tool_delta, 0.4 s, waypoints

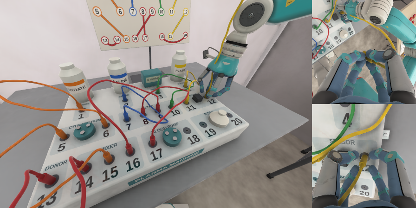R 194 218 318, -17 98 -5, 91 14 -40, 29, tips 0 -21 123, 21 0 123, 0 21 123, -21 0 123. L 88 -94 256, 61 79 -1, 56 -43 71, 5, tips 0 14 122, 6 0 122, 0 -4 122, -14 0 122. Base. Head 0 41. Camera 1076, 0 66 75, 100 0 0

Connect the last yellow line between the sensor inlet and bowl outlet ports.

R525523417500500500501t500500500i500500500m500500500r501500500 L501492513500500500495t501487493i481500487m500518487r516505491 B500500500
